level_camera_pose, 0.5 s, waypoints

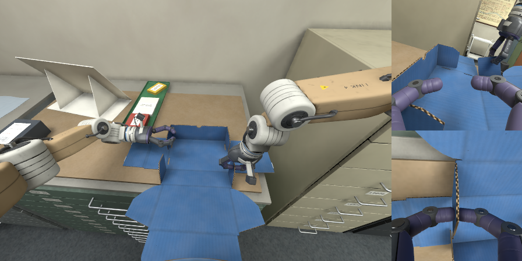R 125 472 277, -13 98 18, -99 -14 5, 0, tips 0 -9 129, 0 6 129. L -75 437 398, 100 6 3, 4 -30 -95, 34, tips 0 25 130, 0 -25 130. Base. Head 0 46. Camera 552, 0 72 70, 100 0 0
R531618319487598518401486505000t500500500i500500500 L481609349600506503504470405034t500500500i500500500 B500500500 E500500

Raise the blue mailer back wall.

R531618327487599503401486505000t500507496i500491494 L481612349600505502504466406042t500500499i500491502 E499500
